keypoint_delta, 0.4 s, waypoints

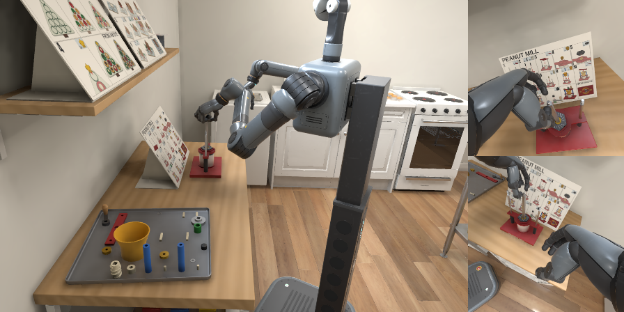R 78 467 1708, 21 94 -27, -98 21 -4, 40, tips 17 18 124, 26 75 125, 6 75 124, -15 75 121. L -115 491 1531, -8 94 33, 97 -1 25, 13, tips 18 -26 108, 26 -67 109, 6 -44 74, -13 -40 66. Base. Camera 739, 1 40 92, 100 -3 0

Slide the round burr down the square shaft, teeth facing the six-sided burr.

R500500500496501500504499500t500500500i500500500m500500500r500500500 L500491500505501501496501499t499501501i500498502m500500500r500500500 B500500500
